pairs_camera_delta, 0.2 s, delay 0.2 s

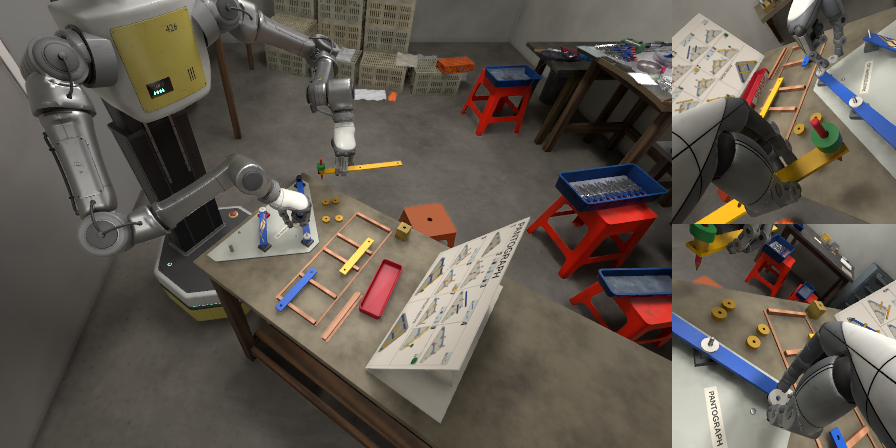R -114 -2 997, -4 66 75, 99 -10 13, 7, tips 16 33 134, 17 66 136, 7 47 72, -11 45 64. L 11 -178 1109, -3 66 75, -16 -74 65, 16, tips 16 -33 134, 25 -65 135, 7 -65 135, -11 -47 61. Base. Camera 822, 3 -66 -75

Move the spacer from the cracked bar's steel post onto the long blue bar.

R: position x=+25 y=+9 z=+28 rotation rx=+0.0 ry=+0.2 rz=-0.1 grip=-7 thumb thumb_x=+0 thumb_y=+6 thumb_z=-2 index index_x=+1 index_y=-6 index_z=-2 middle middle_x=+0 middle_y=+0 middle_z=+1 ring ring_x=+0 ring_y=+0 ring_z=+0 | L: position x=+0 y=+0 z=+0 grip=-14 thumb thumb_x=-2 thumb_y=-16 thumb_z=-5 index index_x=-1 index_y=+8 index_z=-3 middle middle_x=-1 middle_y=+8 middle_z=-4 ring ring_x=+0 ring_y=+0 ring_z=+0 | base forward=+0 left=+0 turn_left=+0.0
